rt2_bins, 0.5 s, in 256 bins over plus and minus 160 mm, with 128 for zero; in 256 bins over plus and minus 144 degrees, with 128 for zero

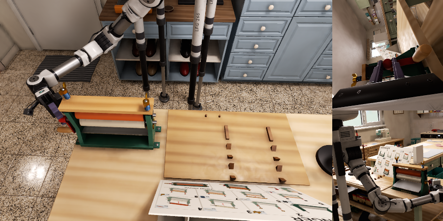R 736 -156 104, 45 90 1, -1 1 -100, 25. Base. Camera 979 362 707, -55 -24 -80, -38 93 -2

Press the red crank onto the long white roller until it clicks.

0 127 133 128 128 128 128 255 128 128 128
